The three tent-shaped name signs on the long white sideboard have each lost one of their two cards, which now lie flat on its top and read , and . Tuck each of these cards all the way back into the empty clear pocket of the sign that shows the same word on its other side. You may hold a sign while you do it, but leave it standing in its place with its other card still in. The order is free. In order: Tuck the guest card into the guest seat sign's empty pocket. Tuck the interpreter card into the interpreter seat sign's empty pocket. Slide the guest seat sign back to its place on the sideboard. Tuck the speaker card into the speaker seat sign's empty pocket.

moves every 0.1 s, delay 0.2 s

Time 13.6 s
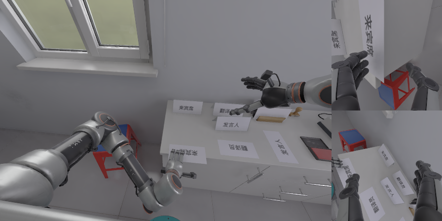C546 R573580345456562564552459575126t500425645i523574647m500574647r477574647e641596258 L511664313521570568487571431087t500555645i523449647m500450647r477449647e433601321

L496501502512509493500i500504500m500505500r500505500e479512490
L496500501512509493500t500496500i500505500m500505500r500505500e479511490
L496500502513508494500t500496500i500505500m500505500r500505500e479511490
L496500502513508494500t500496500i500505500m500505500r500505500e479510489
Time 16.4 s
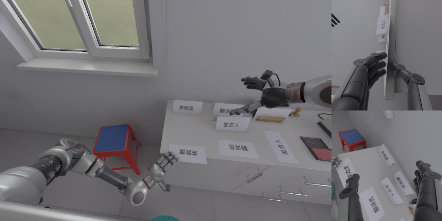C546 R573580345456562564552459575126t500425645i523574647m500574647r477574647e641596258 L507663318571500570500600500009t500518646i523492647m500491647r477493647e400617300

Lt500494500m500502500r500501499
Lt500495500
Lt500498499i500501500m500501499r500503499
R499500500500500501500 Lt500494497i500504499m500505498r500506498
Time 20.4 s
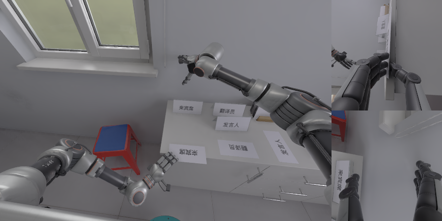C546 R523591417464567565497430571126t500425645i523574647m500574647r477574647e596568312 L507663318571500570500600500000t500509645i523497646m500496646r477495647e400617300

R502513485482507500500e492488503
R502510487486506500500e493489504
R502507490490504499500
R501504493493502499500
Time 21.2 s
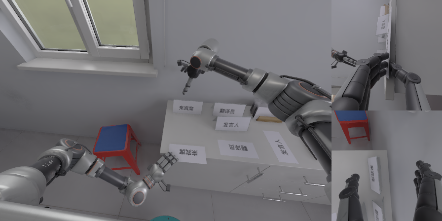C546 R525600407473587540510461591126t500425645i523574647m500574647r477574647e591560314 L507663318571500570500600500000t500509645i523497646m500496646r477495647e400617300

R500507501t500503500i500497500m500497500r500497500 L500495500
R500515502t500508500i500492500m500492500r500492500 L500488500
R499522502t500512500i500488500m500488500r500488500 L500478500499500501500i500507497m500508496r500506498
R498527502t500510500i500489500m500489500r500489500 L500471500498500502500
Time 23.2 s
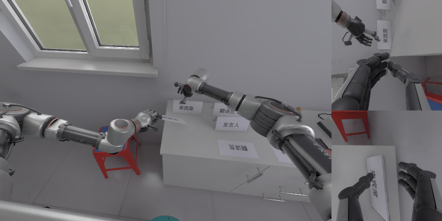C546 R523634410473587540511461591056t500461645i523535646m500535646r477535646e584577313 L484623358551548571485586452000t500509645i523497646m500496646r477495647e373575307

L478488540489493505500
L478487540489493505500e505463507
L478487540489493504500e507463507
L478488540488493504500e511464508
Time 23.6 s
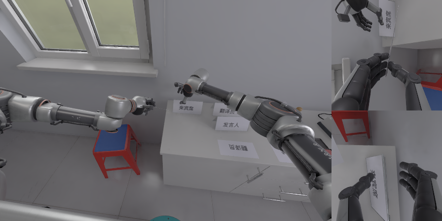C546 R523634410472587540510461592059t500461645i523538646m500538646r477538646e584578313 L474618375541562566486576437000t500509645i523497646m500496646r477495647e372561309

L478489540488493504500e515465509
L478488540489493504500e519466510
L480490537490493504500e518479510
L483493533490494504500e519489511
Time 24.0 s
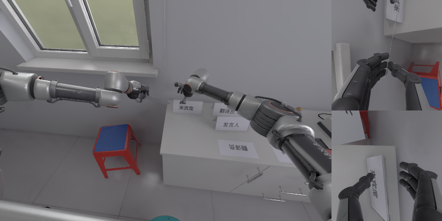C546 R523634410472587540510461592059t500461645i523538646m500538646r477538646e584577313 L464613393532575558489564424000t500509645i523497646m500496646r477495647e376546312

L489500524492496503500
L495507515495497502500
R500499500 L500510508
L503510502
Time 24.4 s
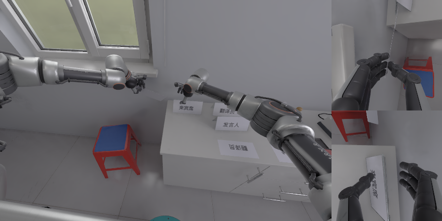C546 R523634410472587540510461592059t500461645i523538646m500538646r477538646e584577313 L457611405525583550492553416000t500509645i523497646m500496646r477495647e384539317

L503506500500499501500
hold
hold
hold
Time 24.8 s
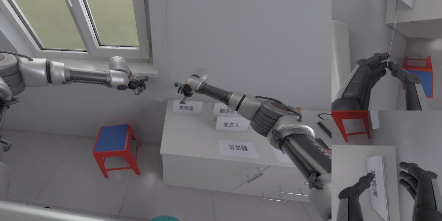C546 R524634410472587540510461592059t500461645i523538646m500538646r477538646e584577313 L458615406523584549493552415000t500509645i523497646m500496646r477495647e387541319

R499504500t500505500i500495500m500495500r500495500 L501502500
R499508500 L502505501
R499511501500499500500t500505500i500495500m500495500r500495500 L504508502
R499513501t500505500i500495500m500495500r500495500 L506510502500499500500
R499514501500499500500t500505500i500495500m500495500r500495500 L506511502
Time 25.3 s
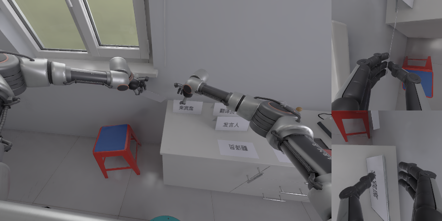C546 R523635410472587540510461592054t500464645i523535647m500535647r477535647e584578313 L458616407523584550493552415000t500509645i523497646m500496646r477495647e387541319

R499514501t500505500i500495500m500495500r500495500 L506511502500499500500
R499512500t500505500i500495500m500495500r500495500 L506511503
R500509500t500506500i500495500m500495500r500495500e499501499 L506510502
R500506500t500506500i500495500m500495500r500495500 L507507502
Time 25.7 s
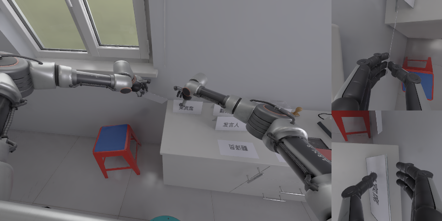C546 R523641411472587540509461592043t500469645i523529647m500529647r477529647e581581313 L461620408522584550494552415000t500509645i523497646m500496646r477495647e390544321

R500503500t500503500i500495500m500495500r500495500 L506505501500499500500
Rt500499500i500495500m500495500r500495500 L505504501
Ri500495500m500495500r500495500 L505504501e505499502
R500500500500499500500i500495500m500495500r500495500 L504503501
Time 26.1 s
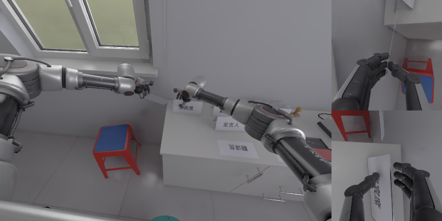C546 R523644410472587540509461592031t500474645i523523647m500523647r477523647e581582313 L464624408522584550495552415000t500509645i523497646m500496646r477495647e393547323

Ri500495500m500495500r500495500 L503501500
Ri500499500m500495500r500495500
Ri500501500m500499500r500495500 L501500500
Rt500504499i500498499m500499499r500499499
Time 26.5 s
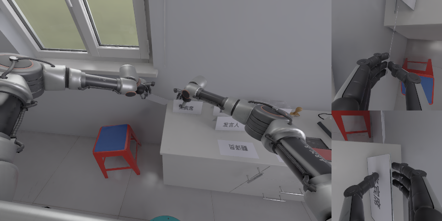C546 R523644410471587540508461592028t500472645i523518647m500518647r477518647e581582313 L465625409522584550495552415000t500509645i523497646m500496646r477495647e395546324

Rt500509498i500495499m500497499r500498499
Rt500514496i500493498m500494498r500495498
Rt500514496i500493498m500493498r500494498
Ri500493498m500493498r500493498
Ri500492498m500492498
hold
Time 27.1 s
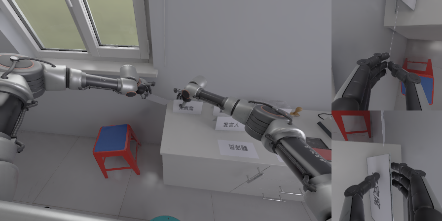C546 R523644410471587539508461592023t500475644i523517646m500516647r477516647e581582313 L466625409522584550495552415000t500509645i523497646m500496646r477495647e395546324

Rr500493497
hold
L502501501501500499500
L504501501501499498500
L505501501501499498500
L506501502502499498500
L506501501
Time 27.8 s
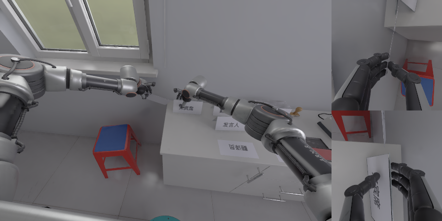C546 R523644410471587539508461592023t500475644i523516647m500516647r477516646e581582313 L466625409523583551496553415000t500509645i523497646m500496646r477495647e395547324

L505501500500500499500
L504501500
L503500500
L503500501
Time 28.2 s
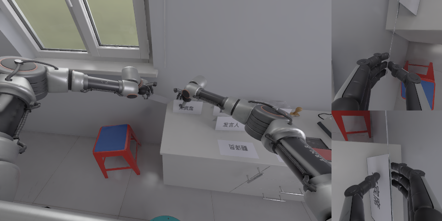C546 R523644410471587539508461592023t500475644i523516647m500516647r477516646e581582313 L469625409524582552498554416000t500509645i523497646m500496646r477495647e395549324

hold
L501500502500500499500
L500501503500501498500
L499505504500502496500
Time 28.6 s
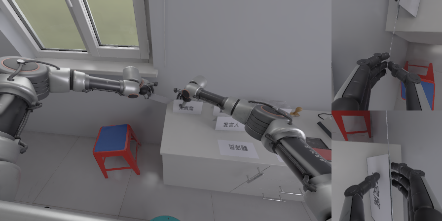C546 R523644410471587539508461592023t500475644i523516647m500516647r477516646e581582313 L470625410524582552498554416000t500509645i523497646m500496646r477495647e396549325

L498508505500503494500
L498510505499503493500
L498511504499503492500
L498511504499504491500
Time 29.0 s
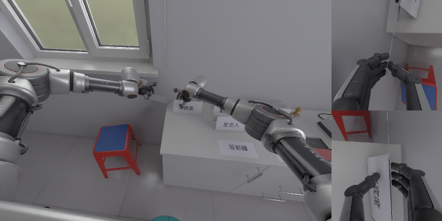C546 R523644410471587539508461592023t500475644i523516647m500516647r477516646e581582313 L470627411530580551499554416000t500509645i523497646m500496646r477495647e395551324

L497511505499504492500
L498511505499503492500e501504501
L498511505499503492500
L498510505499503492500
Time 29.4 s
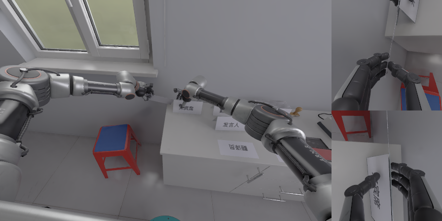C546 R523644410471587539508461592023t500475644i523516647m500516647r477516646e581582313 L469632413542577548501552415000t500509645i523497646m500496646r477495647e394555324

L499510504499503493500
L499509504499503494500
L499509504499502494500
L500509504499502494500
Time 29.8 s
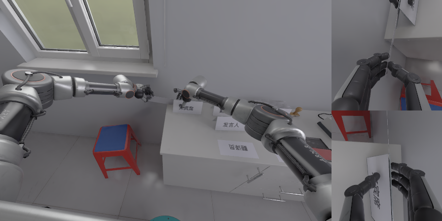C546 R523644410471587539508461592023t500475644i523516647m500516647r477516646e581582313 L469636415553572545503551414000t500509645i523497646m500496646r477495647e395558324

L501510504499503494500e504520500
L504509503499503495500e505518499
Rt500511497i500492497m500493497r500494498 L506508502499502495500
L507507502499502496500
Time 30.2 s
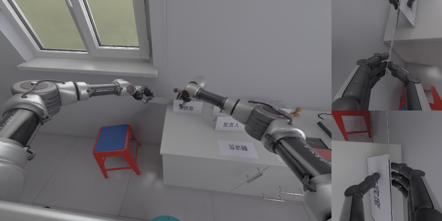C546 R523644410471587539508461592023t500475644i523516647m500516647r477516646e581582313 L469640417561567541504549413000t500509645i523497646m500496646r477495647e395567324

L508507502499501496500
L508505502500501497500
R500501501 L505504501500501498500
L503503500
